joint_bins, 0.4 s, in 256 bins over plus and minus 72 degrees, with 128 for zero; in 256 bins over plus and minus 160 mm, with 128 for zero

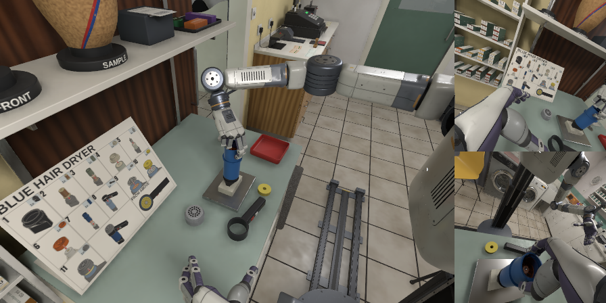R joints 87 12 -94 41 125 -102 -117, 599 -95 197, 1 1 -100, -85 52 0, 50, tips 14 14 124, 25 79 125, 7 79 126, -10 43 56, -22 42 51. L joints -13 27 28 131 68 -65 44, 449 276 233, 30 -82 -49, -94 -34 0, 96, tips 15 12 123, 21 -106 124, 4 -106 125, -13 -107 122, -28 -104 102. Torso joints 798. Base. Camera 364 458 688, 32 -70 -64, -90 -44 3

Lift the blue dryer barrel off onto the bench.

129 128 129 127 128 126 128 93 129 128 128 128 128 128 128 129 128 128 128 128 128 128 128 128 128 128 128 128 128 128 255 128 128 128 128 128 128 128 128 128 128 128 128 128 128 128 128 128 128 128
